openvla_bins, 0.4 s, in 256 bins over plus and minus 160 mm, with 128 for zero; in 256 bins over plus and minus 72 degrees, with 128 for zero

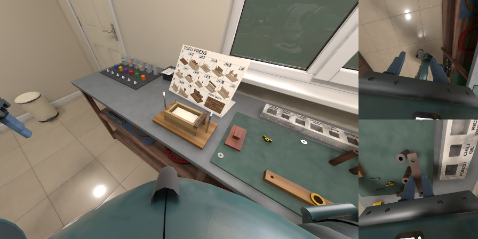R 675 89 398, 0 69 73, 46 -65 61, 17. L -452 49 316, 1 70 72, 87 -36 34, 60. Base. Camera 480, 0 -69 -72

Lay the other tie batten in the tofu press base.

48 103 133 128 112 111 0 128 128 128 128 128 128 138 128 128 128
